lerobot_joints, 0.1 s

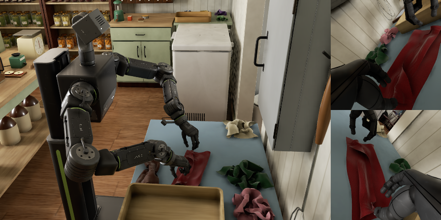R joints 57 70 -81 120 50 -39 28, 464 -218 820, 6 4 -100, 83 55 7, 27, tips 13 20 105, 20 59 105, 5 60 105, -8 33 55, -18 33 50. L joints 68 34 -95 110 27 -48 60, 494 -1 811, 12 -11 -99, -79 60 -16, 29, tips 12 -19 104, 20 -60 105, 6 -60 106, -8 -34 56, -18 -33 50. Torso joints 677. Base. Camera 561 -1253 1675, -13 87 -47, 99 13 -3
{"right_j1.pos": 56.8, "right_j2.pos": 70.5, "right_j3.pos": -80.9, "right_j4.pos": 120.1, "right_j5.pos": 50.2, "right_j6.pos": -38.6, "right_j7.pos": 28.5, "right_grip.pos": 34, "right_thumb_x.pos": 13.0, "right_thumb_y.pos": 19.7, "right_thumb_z.pos": 104.8, "right_index_x.pos": 20.2, "right_index_y.pos": 59.4, "right_index_z.pos": 105.2, "right_middle_x.pos": 5.5, "right_middle_y.pos": 59.7, "right_middle_z.pos": 105.1, "right_ring_x.pos": -8.3, "right_ring_y.pos": 33.5, "right_ring_z.pos": 55.4, "right_little_x.pos": -17.9, "right_little_y.pos": 32.6, "right_little_z.pos": 50.1, "left_j1.pos": 67.9, "left_j2.pos": 34.5, "left_j3.pos": -95.5, "left_j4.pos": 109.8, "left_j5.pos": 27.3, "left_j6.pos": -48.1, "left_j7.pos": 59.7, "left_grip.pos": 36, "left_thumb_x.pos": 12.3, "left_thumb_y.pos": -18.6, "left_thumb_z.pos": 104.3, "left_index_x.pos": 19.8, "left_index_y.pos": -60.3, "left_index_z.pos": 105.3, "left_middle_x.pos": 5.8, "left_middle_y.pos": -60.2, "left_middle_z.pos": 105.6, "left_ring_x.pos": -8.0, "left_ring_y.pos": -33.6, "left_ring_z.pos": 55.9, "left_little_x.pos": -18.2, "left_little_y.pos": -32.9, "left_little_z.pos": 49.6, "t1.pos": 676.8, "forward.pos": 0.0, "left.pos": 0.0, "turn_left.pos": 0.0}

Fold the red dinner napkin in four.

{"right_j1.pos": 55.8, "right_j2.pos": 73.3, "right_j3.pos": -81.6, "right_j4.pos": 120.5, "right_j5.pos": 51.4, "right_j6.pos": -33.1, "right_j7.pos": 24.5, "right_grip.pos": 32, "right_thumb_x.pos": 12.9, "right_thumb_y.pos": 20.3, "right_thumb_z.pos": 104.7, "right_index_x.pos": 20.2, "right_index_y.pos": 58.9, "right_index_z.pos": 105.3, "right_middle_x.pos": 5.2, "right_middle_y.pos": 58.5, "right_middle_z.pos": 105.1, "right_ring_x.pos": -8.3, "right_ring_y.pos": 33.4, "right_ring_z.pos": 55.4, "right_little_x.pos": -17.2, "right_little_y.pos": 32.5, "right_little_z.pos": 50.0, "left_j1.pos": 68.0, "left_j2.pos": 33.2, "left_j3.pos": -94.8, "left_j4.pos": 110.5, "left_j5.pos": 26.4, "left_j6.pos": -54.6, "left_j7.pos": 64.3, "left_grip.pos": 37, "left_thumb_x.pos": 12.5, "left_thumb_y.pos": -18.2, "left_thumb_z.pos": 104.3, "left_index_x.pos": 19.7, "left_index_y.pos": -60.0, "left_index_z.pos": 105.3, "left_middle_x.pos": 5.8, "left_middle_y.pos": -60.3, "left_middle_z.pos": 105.5, "left_ring_x.pos": -8.0, "left_ring_y.pos": -33.6, "left_ring_z.pos": 56.0, "left_little_x.pos": -17.7, "left_little_y.pos": -32.9, "left_little_z.pos": 50.0, "t1.pos": 676.2, "forward.pos": 0.0, "left.pos": 0.0, "turn_left.pos": 0.0}
